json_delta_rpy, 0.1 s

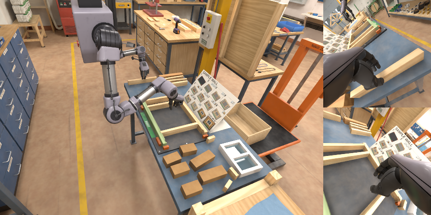R 399 -291 160, 0 0 -100, 87 50 0, 28, tips 15 25 125, 22 68 125, 5 68 125, -11 40 66, -27 38 59. L 384 304 53, -1 0 -100, 1 100 0, 29, tips 15 -25 124, 22 -69 126, 5 -68 125, -11 -40 66, -27 -38 59. Base. Camera -77 -1073 894, 35 69 -64, 92 -39 8

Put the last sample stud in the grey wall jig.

{"left": {"position": {"x": -0.5, "y": 0.0, "z": -4.8}}}
